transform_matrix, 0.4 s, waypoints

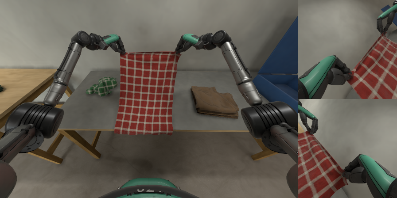R 720 -171 359, 47 34 -82, 67 47 57, 0, tips 20 45 124, 22 54 127, 5 42 122, -12 47 122, -28 49 109. L 720 154 357, 46 -33 -82, -68 47 -57, 0, tips 13 -45 124, 21 -49 125, 4 -49 126, -12 -47 122, -28 -49 110. Base. Head 0 42. Camera 110 0 577, 70 0 -71, 0 -100 0
right matrix: -0.576 0.672 0.466 0.720 0.818 0.468 0.336 -0.171 0.007 0.574 -0.819 0.359; gripper: 0.000; thumb: 0.020 0.045 0.124; index: 0.022 0.054 0.127; middle: 0.005 0.042 0.122; ring: -0.012 0.047 0.122; little: -0.028 0.049 0.109
left matrix: -0.570 -0.679 0.463 0.720 -0.822 0.466 -0.329 0.154 0.007 -0.568 -0.823 0.357; gripper: 0.000; thumb: 0.013 -0.045 0.124; index: 0.021 -0.049 0.125; middle: 0.004 -0.049 0.126; ring: -0.012 -0.047 0.122; little: -0.028 -0.049 0.110
base: 0.000 0.000 0.000
head: 0.001 0.733

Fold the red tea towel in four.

right matrix: -0.575 0.671 0.469 0.718 0.818 0.466 0.336 -0.173 0.007 0.577 -0.816 0.361; thumb: 0.020 0.081 0.102; index: 0.018 0.026 0.113; middle: 0.005 0.037 0.119; little: -0.028 0.050 0.109
left matrix: -0.568 -0.679 0.466 0.718 -0.823 0.465 -0.325 0.156 0.004 -0.568 -0.823 0.358; thumb: 0.020 -0.082 0.102; index: 0.018 -0.028 0.114; middle: 0.005 -0.035 0.118; little: -0.028 -0.049 0.109
base: 0.020 0.000 0.000
head: -0.001 0.733
